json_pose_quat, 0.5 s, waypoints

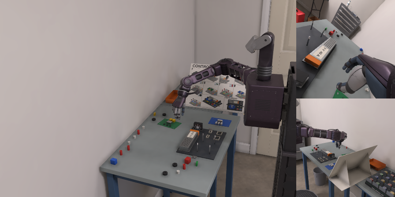R 488 -178 102, 0 0 -100, 28 96 0, 36, tips 13 15 104, 20 64 105, 5 63 106, -8 34 55, -18 33 50. Base. Camera 78 1491 992, 31 -86 -41, -95 -32 -5
{"arm": {"position": [0.488, -0.178, 0.102], "rotation": [0.001, 0.144, 0.990, 0.001], "gripper": 0.036, "thumb": [0.013, 0.015, 0.104], "index": [0.020, 0.064, 0.105], "middle": [0.005, 0.063, 0.106], "ring": [-0.008, 0.034, 0.055], "little": [-0.018, 0.033, 0.050]}, "base": [0.000, 0.000, 0.000]}

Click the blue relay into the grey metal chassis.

{"arm": {"rotation": [0.001, 0.144, 0.990, 0.002], "little": [-0.018, 0.032, 0.049]}, "base": [0.042, 0.003, 0.269]}
